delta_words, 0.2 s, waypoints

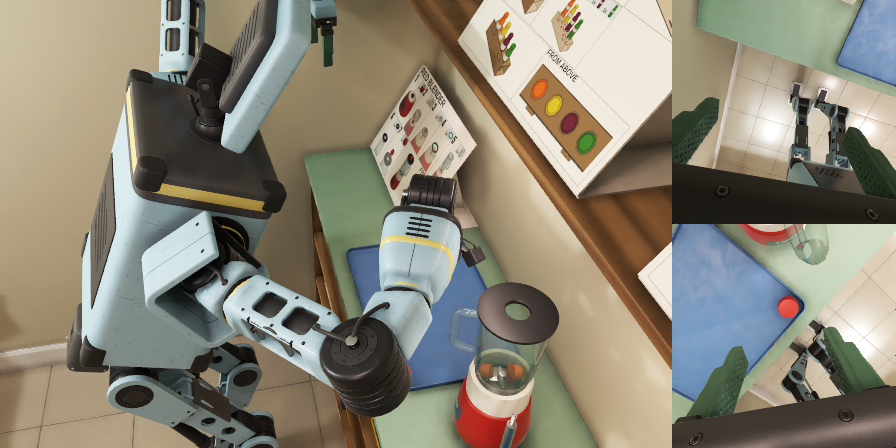R 145 828 772, 2 100 -1, -45 0 -89, 68. L -44 637 1331, 0 100 0, 28 0 -96, 110. Base. Camera 1889, -1 65 76, 100 1 0

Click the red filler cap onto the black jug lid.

R left 11 down 46 away 17 tipnear 2 cw 6 tipright 4 L right 0 B500500500
